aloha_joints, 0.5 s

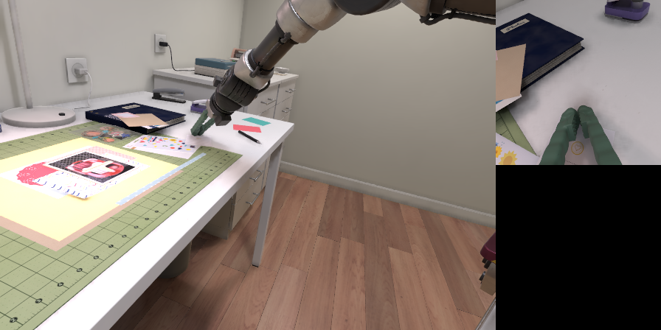R joints 74 76 -12 60 54 -4 -34, 141 -849 769, -4 -75 -65, -100 5 1, 0. Torso joints 174. Camera 566 -112 1036, -61 -69 -39, -78 61 13
[1.295, 1.328, -0.213, 1.045, 0.938, -0.074, -0.593, 0.00, 0.174]

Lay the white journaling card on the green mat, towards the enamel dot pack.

[1.688, 1.277, 0.362, 1.257, 0.362, -0.201, -0.736, 0.00, 0.174]
